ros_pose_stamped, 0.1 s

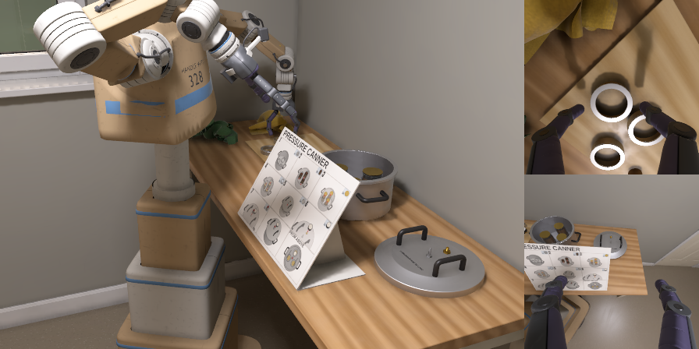R 344 -337 466, 62 26 -74, 47 -88 9, 126, tips 0 -74 146, 0 74 147. L 252 651 48, -1 0 -100, 98 -18 -1, 82, tips 0 49 146, 0 -49 147. Base. Camera 478 -1450 801, -13 91 -40, 99 15 1
right_pose: {position: {x: 0.3443, y: -0.3373, z: 0.4664}, orientation: {x: -0.901, y: -0.244, z: -0.355, w: 0.048}}
right_gripper: {position: 0.1261}
right_thumb: {thumb_x: 0.0000, thumb_y: -0.0744, thumb_z: 0.1461}
right_index: {index_x: 0.0000, index_y: 0.0736, index_z: 0.1467}
left_pose: {position: {x: 0.2515, y: 0.6512, z: 0.0476}, orientation: {x: -0.770, y: -0.638, z: 0.002, w: 0.003}}
left_gripper: {position: 0.0815}
left_thumb: {thumb_x: 0.0000, thumb_y: 0.0493, thumb_z: 0.1463}
left_index: {index_x: 0.0000, index_y: -0.0488, index_z: 0.1467}
base: {forward: 0.0000, left: 0.0000, turn_left: 0.000}

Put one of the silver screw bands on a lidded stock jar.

right_pose: {position: {x: 0.3446, y: -0.3373, z: 0.4663}, orientation: {x: -0.901, y: -0.244, z: -0.355, w: 0.048}}
left_pose: {position: {x: 0.2526, y: 0.6506, z: 0.0289}, orientation: {x: -0.770, y: -0.638, z: 0.002, w: 0.003}}
left_index: {index_x: 0.0000, index_y: -0.0488, index_z: 0.1468}
